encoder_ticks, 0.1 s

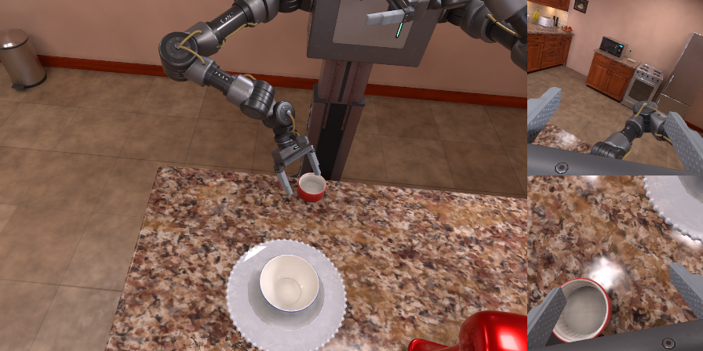R joints 73 48 -102 125 -32 -37 -86, 482 -159 115, 46 44 -77, 73 -68 4, 110. L joints 94 16 -48 131 -56 -28 -46, 402 -104 609, 31 -95 -7, -94 -32 12, 110. Torso joints 909. Camera 1175 -253 956, -64 -2 -77, -8 100 4
2877,2599,883,3469,1685,1623,1069,110,3117,2227,1500,3539,1407,1724,1524,110,909

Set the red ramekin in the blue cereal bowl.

2838,2635,876,3547,1716,1588,1028,110,3117,2228,1500,3540,1407,1725,1524,110,909
